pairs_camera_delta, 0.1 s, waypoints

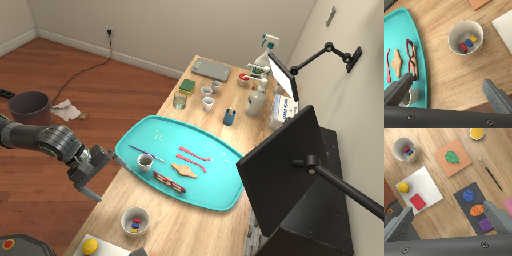R -148 309 456, -3 51 86, 70 62 -35, 110. L -239 165 764, 48 64 60, -69 70 -19, 110. Camera 814, 14 -70 -70

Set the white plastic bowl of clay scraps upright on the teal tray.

R: position x=-1 y=+0 z=+0 rotation rx=+0.1 ry=+0.0 rz=-0.1 | L: position x=+2 y=+16 z=-3 rotation rx=-6.0 ry=-5.6 rz=-3.4
